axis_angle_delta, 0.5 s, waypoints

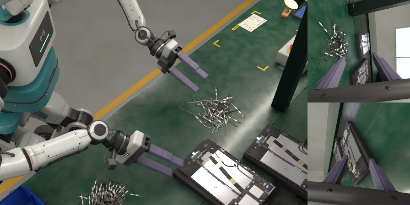R 630 -367 830, 87 -6 -49, -48 6 -87, 60. L 697 -42 878, 80 -49 -34, 30 -17 94, 76. Camera 637 -953 1783, -7 66 -75, 99 10 -1

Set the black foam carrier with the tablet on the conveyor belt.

right position: 1.4 6.5 -1.1; rotation: 0.07 0.32 -0.95 21.7; gripper: 4.8
left position: 0.1 0.7 0.2; rotation: -0.18 -0.30 0.94 0.7
